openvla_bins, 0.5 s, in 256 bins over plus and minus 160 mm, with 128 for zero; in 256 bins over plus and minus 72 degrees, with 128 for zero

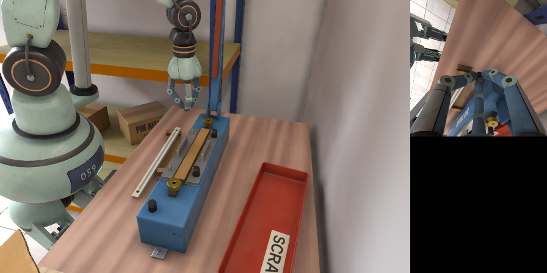R -58 -95 824, -1 84 54, 96 16 -22, 10, tips 0 -11 146, 13 7 147, -10 7 145. Base. Camera 453, 1 -84 -54

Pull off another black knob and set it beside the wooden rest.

128 168 155 127 128 128 0 128 127 129 129 129 129 127 128 129 128 128 128
